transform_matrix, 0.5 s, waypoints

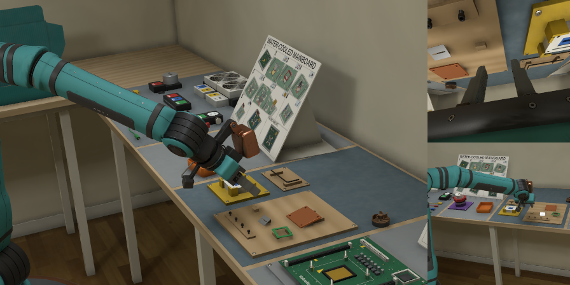R 679 331 53, 33 57 -75, -87 48 -2, 38. Camera 1596 -920 763, -59 73 -35, 79 60 -8
matrix: -0.353 -0.875 0.332 0.679 -0.662 0.484 0.572 0.331 -0.661 -0.017 -0.750 0.053; gripper: 0.038

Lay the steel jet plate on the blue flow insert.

matrix: -0.327 -0.882 0.340 0.750 -0.658 0.471 0.587 0.276 -0.678 -0.031 -0.735 0.045
